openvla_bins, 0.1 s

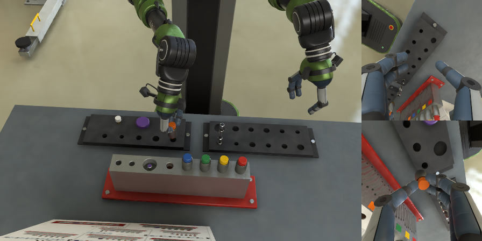R -26 13 952, 5 56 83, 38 -78 50, 11, tips 0 -14 145, 12 15 147, -12 14 146. L 344 -54 920, 0 64 77, 43 69 -58, 50, tips 0 34 146, 12 -33 147, -12 -33 147. Base. Camera 861, 0 -64 -77

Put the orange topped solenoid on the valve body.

128 131 111 129 125 124 0 128 128 128 128 128 128 128 128 128 128 128 128 128 128 128 101 128 128 128 128 128 128 128 128 128 128 128 128
